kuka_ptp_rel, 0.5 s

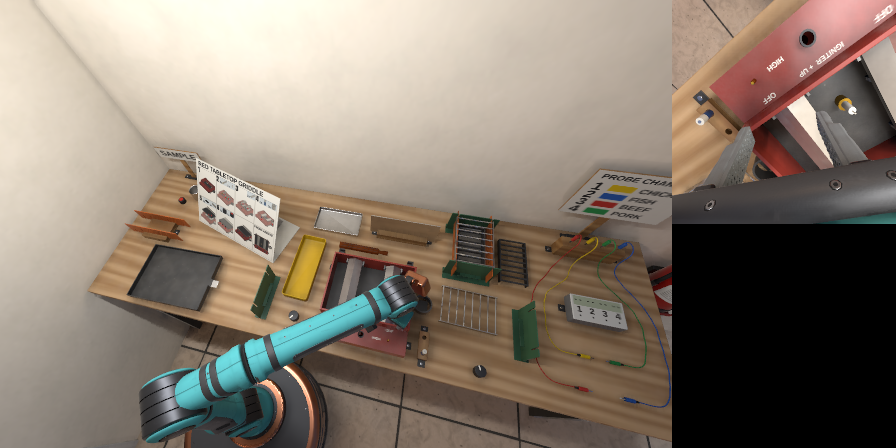R joints 45 1 95 1 84 -28, 490 -428 998, 0 1 -100, 29 96 1, 68. Base. Camera 240 -417 1957, 46 23 -86, 35 -94 -7

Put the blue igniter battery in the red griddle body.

PTP_REL {A1 7.24, A2 5.41, A3 -4.58, A4 -0.03, A5 -1.20, A6 7.95}
